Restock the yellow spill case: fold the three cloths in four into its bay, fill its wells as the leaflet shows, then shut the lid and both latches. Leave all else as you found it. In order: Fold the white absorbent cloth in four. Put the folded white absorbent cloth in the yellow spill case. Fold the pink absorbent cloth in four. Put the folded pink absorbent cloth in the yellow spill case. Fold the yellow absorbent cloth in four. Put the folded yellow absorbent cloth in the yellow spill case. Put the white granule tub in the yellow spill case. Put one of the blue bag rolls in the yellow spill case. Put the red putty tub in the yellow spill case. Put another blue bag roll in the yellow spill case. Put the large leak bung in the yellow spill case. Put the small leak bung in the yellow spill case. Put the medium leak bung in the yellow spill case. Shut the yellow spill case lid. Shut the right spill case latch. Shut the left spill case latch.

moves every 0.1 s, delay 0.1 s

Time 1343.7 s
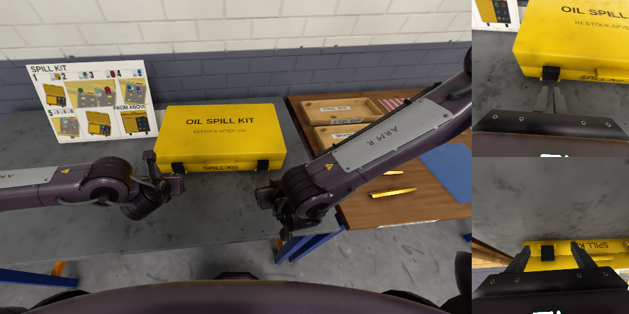C552 R524625321487571569402500481080e582519297 L449623326498571570600500503025e377547266 E500552

L501498488500500500529
L501498488
L501498489500500501513
L501498489
L501498490
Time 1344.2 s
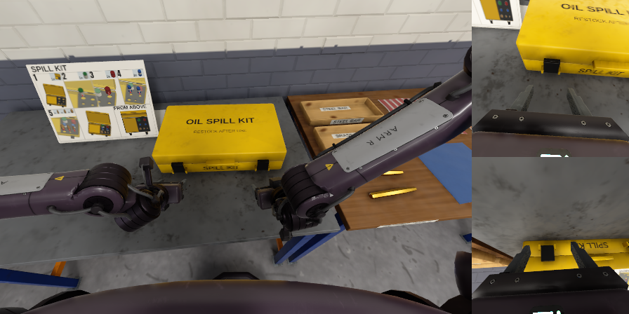C552 R524625321487571569402500481080e582519297 L450623320498571570600500503066e377547265 E500552

L501498494
Le498510496
Le496516491
Le496515491
Le497512493
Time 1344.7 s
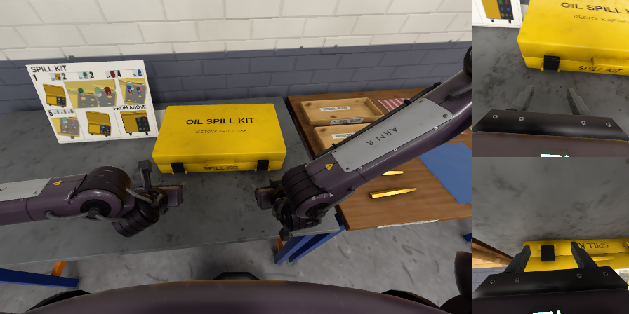C552 R524625321487571569402500481080e582519297 L450622319498571570600500503066e375553262 E500552

Le498511493
Le498511493
Le498511494
L502499498501500500514e499512493
L503499495e500518491
